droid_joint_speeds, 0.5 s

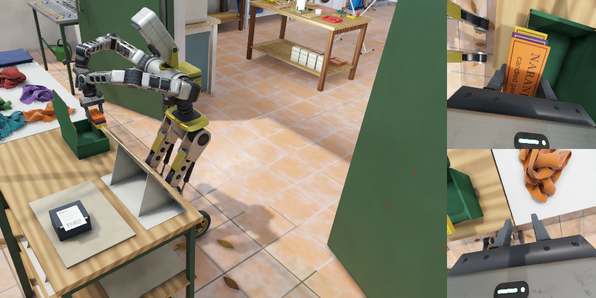R joints 134 75 -122 114 -85 84 39, 419 -348 182, 26 -1 -97, -2 -100 0, 40. L joints 112 -11 -115 65 -62 88 155, 450 -50 130, 0 24 -97, 100 -2 -1, 56. Torso joints 358. Base. Camera 1055 1688 1114, -54 -64 -55, -78 62 6

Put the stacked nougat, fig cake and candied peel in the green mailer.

[0.00, 0.00, 0.00, 0.00, 0.00, 0.00, 0.00, 0.63, -0.24, -0.23, -0.09, -0.78, -0.09, 0.12, -0.50, 0.58, 0.000, 0.000, 0.000, 0.000]
